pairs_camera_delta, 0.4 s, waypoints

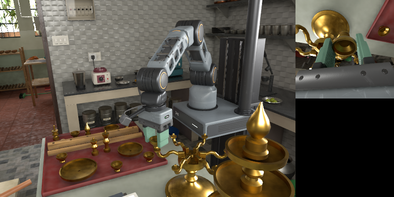R 27 126 708, 7 95 30, -69 -17 70, 43. Base. Camera 528, -3 -95 -31

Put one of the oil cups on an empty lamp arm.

position x=+1 y=+7 z=+3 rotation rx=+0.2 ry=+0.2 rz=-0.4 grip=-10 | base forward=+0 left=+0 turn_left=+0.0
